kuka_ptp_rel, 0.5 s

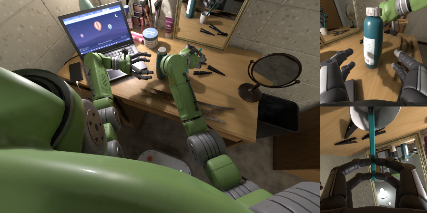R joints -40 0 60 49 104 86 132, 649 33 129, 84 -27 -47, 38 91 17, 5, tips 18 -11 130, 18 10 130, -18 10 130, -18 -11 130. L joints 38 -12 63 46 122 -127 50, 527 245 94, 45 -86 -25, -89 -47 2, 96, tips 19 56 146, 18 -56 147, -18 -55 147, -18 55 146. Torso joints 577. Camera 90 23 642, 40 15 -90, 35 -94 0

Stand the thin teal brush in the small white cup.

R: GRIP(11.4)
R: SET_thumb({thumb_x 0.0, thumb_y -9.8, thumb_z 3.6})
R: SET_index({index_x 0.0, index_y 14.2, index_z 5.5})
R: SET_middle({middle_x 0.0, middle_y 14.1, middle_z 5.4})
R: SET_ring({ring_x 0.0, ring_y -14.3, ring_z 6.0})
L: GRIP(95.6)
